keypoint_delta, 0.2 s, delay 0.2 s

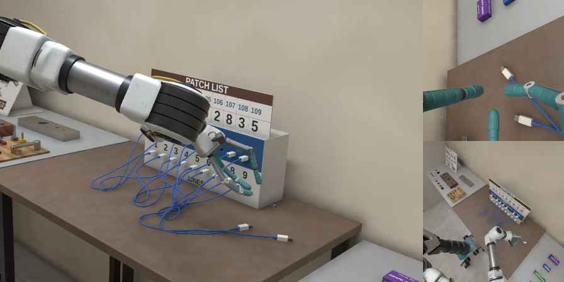R 139 502 1345, 72 69 3, -69 72 -2, 30, tips 0 -22 199, 18 11 200, -19 11 199. Base. Camera 646, 2 28 96, 100 -7 0

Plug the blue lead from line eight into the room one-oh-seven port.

R558570507495506474501499482t500500500i500500500m500500500 B500500500
